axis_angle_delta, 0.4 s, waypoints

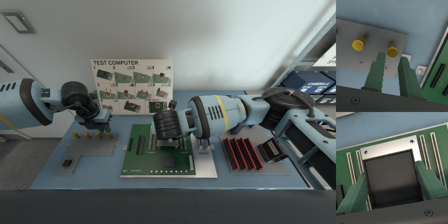R 448 2 82, 47 0 -88, 0 -100 0, 66. L 447 288 78, 0 -1 -100, 0 -100 1, 21. Base. Head 0 50. Camera 181 0 525, 64 0 -77, 0 -100 0

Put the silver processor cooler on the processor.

right position: 0.0 0.0 -0.9; rotation: 0.04 -0.13 0.99 0.5; gripper: 5.6
left position: -0.1 -0.1 0.0; rotation: 0.60 0.63 0.49 0.6; gripper: 2.0
base: 0.0 0.0 0.0
head: 0.1 0.0
